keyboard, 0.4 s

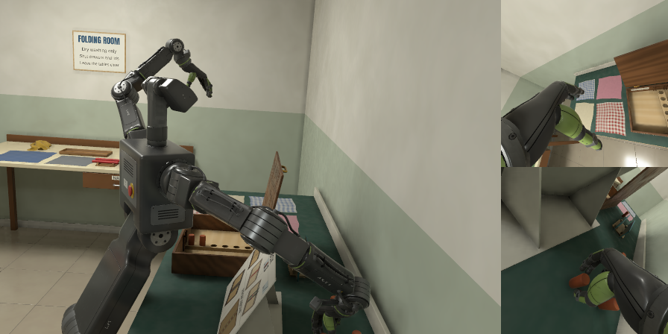R 251 727 1069, 1 100 0, -32 0 95, 39, tips 15 20 124, 24 74 125, 6 74 125, -10 40 66, -21 39 60. L -224 141 1930, 0 100 0, -88 0 -48, 96, tips 15 12 123, 21 -106 124, 4 -106 125, -13 -107 122, -28 -104 102. Base. Camera 777, 1 23 97, 100 -6 0

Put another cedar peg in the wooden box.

R> a1 r1 x6 thumb 0 5 0 index 0 -5 0 middle 0 -4 0
